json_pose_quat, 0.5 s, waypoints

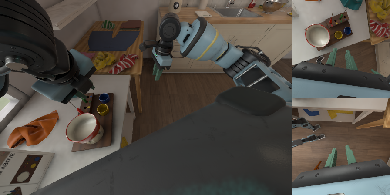R 486 -242 203, 2 14 -99, 98 -18 0, 28. L 429 54 298, 38 1 -92, 56 -80 22, 28. Base. Head -26 54. Camera 166 -32 540, 52 -25 -81, -43 -90 0
{"right": {"position": [0.486, -0.242, 0.203], "rotation": [0.048, -0.765, -0.640, -0.056], "gripper": 0.028}, "left": {"position": [0.429, 0.054, 0.298], "rotation": [0.057, 0.930, 0.310, 0.187], "gripper": 0.028}, "base": [0.000, 0.000, 0.000], "head": [-0.449, 0.949]}

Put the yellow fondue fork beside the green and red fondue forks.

{"right": {"position": [0.487, -0.242, 0.204]}, "left": {"position": [0.390, 0.142, 0.314], "rotation": [0.065, 0.873, 0.469, 0.116]}, "head": [-0.448, 0.948]}
